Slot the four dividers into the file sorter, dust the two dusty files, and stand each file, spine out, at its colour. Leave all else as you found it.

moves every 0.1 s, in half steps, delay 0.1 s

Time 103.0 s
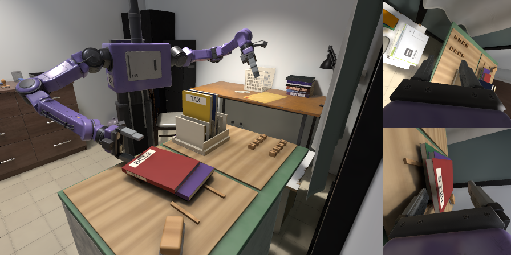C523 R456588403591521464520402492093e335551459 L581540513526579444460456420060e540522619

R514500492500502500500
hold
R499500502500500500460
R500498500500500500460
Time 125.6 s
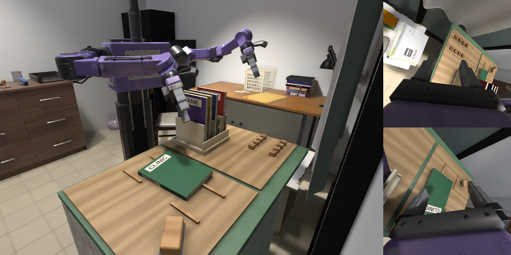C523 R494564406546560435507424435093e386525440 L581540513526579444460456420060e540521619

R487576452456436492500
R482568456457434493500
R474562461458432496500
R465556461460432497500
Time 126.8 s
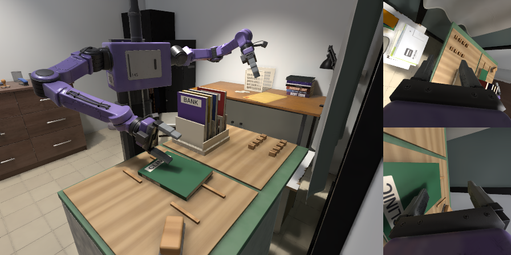C523 R485582394585535460532406485093e362538442 L581540513526579444460456420060e540521619

hold
hold
R501514498500504500500
R499526497499508497500
R499536497
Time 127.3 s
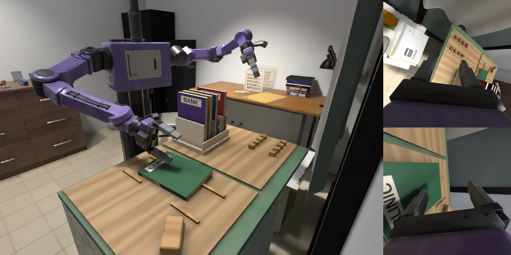C523 R485582394585535459531406485093e363540442 L581540513526579444460456420060e540521619

R499530497
hold
R498508503
R480504518
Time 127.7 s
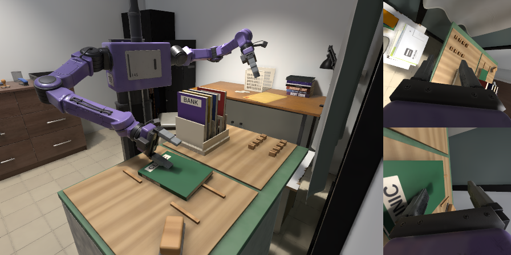C523 R485587393584533457530406485092e363544444 L581540513526579444459456420060e540521619

R460504536
R442504550
R439504552
R439504552e432502525
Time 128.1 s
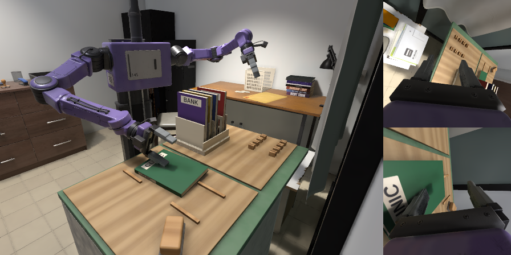C523 R478587399584533457529406485092e354545446 L581540513526579444460456420060e540521619

R439504552e432500527
R440504553e434496528
R438504554e438492530
R438504554
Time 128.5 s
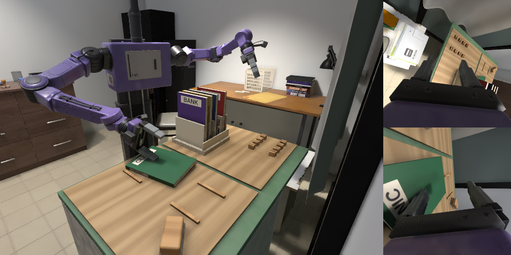C523 R468587408584533457529406485092e342544451 L581540513526579444460456420060e540521619

R437504555
R439508555
R443510552
R460510536
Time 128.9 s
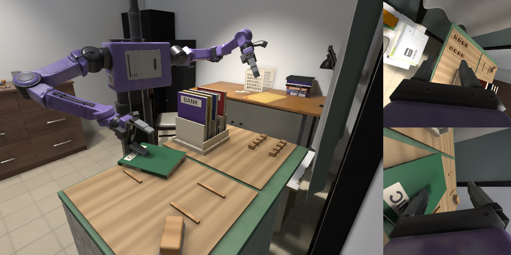C523 R458587417584533457529406485091e332541457 L581540513526579444459456420060e540521619

R479506520
R490492508
R488478509
R463476522498500496500
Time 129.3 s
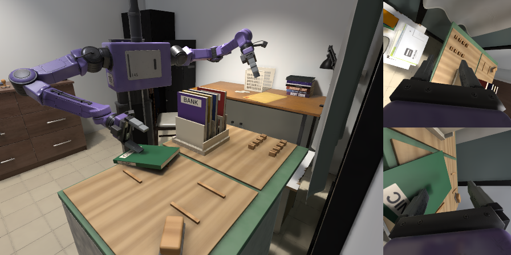C523 R453586421584534457530406485093e329538458 L581540513526579444460456420060e540521619

R437484539495500492500
R417494553494500487500
R412494557494500487500
R414494558495500485500
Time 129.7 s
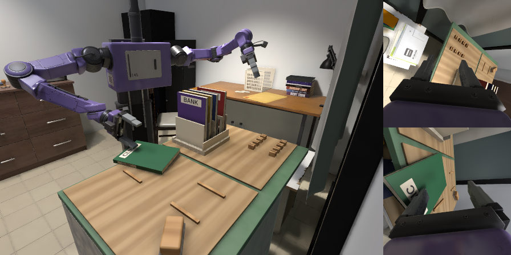C523 R443584428585528456525404487093e321529464 L581540513526579444459456420060e540521619

R421498555494498487500
R447520538494498490500
R477544519
R501562503499500497500
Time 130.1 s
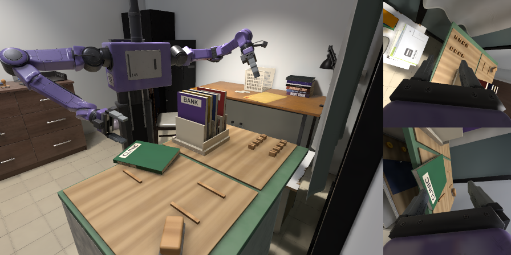C523 R430585436587521456519402491093e318522468 L581540513526579444459456420060e540521619

R507564497
R505546499
hold
R500506500
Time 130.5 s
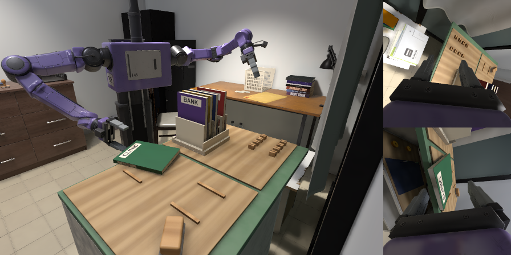C523 R431595436587520456518402491093e320529466 L581540513526579444460456420060e540521619

hold
hold
hold
hold
R500498500
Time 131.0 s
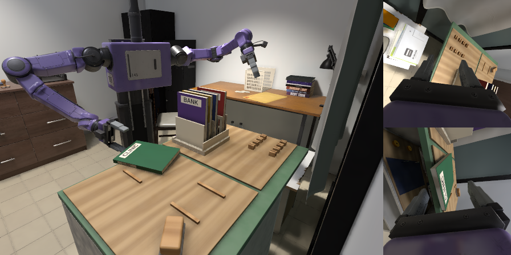C523 R431595436587520455518402491093e320529466 L581540513526579444460456420060e540521619

hold
R499498497
hold
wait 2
R501500479500502500500
